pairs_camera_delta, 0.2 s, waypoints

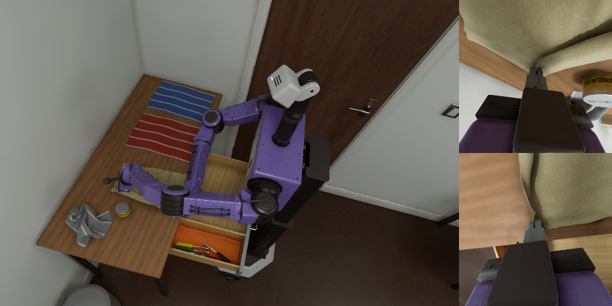R -259 267 1270, -51 48 71, 20 -74 65, 2. L -525 161 1295, -58 38 73, 14 92 -36, 2. Base. Camera 1365, 14 -56 -82

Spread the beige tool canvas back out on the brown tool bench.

R: position x=+2 y=-8 z=-6 rotation rx=+0.0 ry=+0.0 rz=+0.0 grip=+1 | L: position x=+1 y=-7 z=-5 grip=+1 | base forward=+0 left=+0 turn_left=+0.0
